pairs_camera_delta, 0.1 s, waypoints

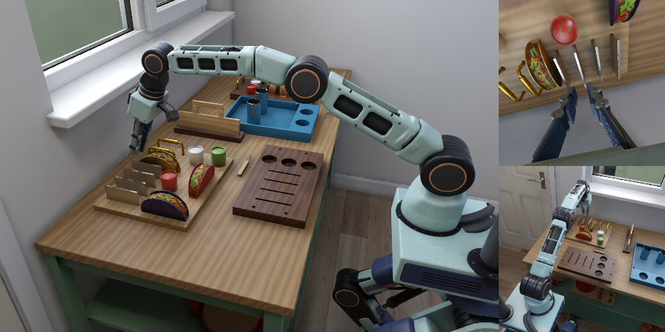R -311 -53 1112, -35 72 60, -31 51 -80, 22. Base. Camera 707, 2 -84 -54

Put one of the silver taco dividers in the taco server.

position x=-4 y=+4 z=+3 rotation rx=+0.1 ry=-0.3 rz=+0.4 | base forward=+0 left=+0 turn_left=+0.0
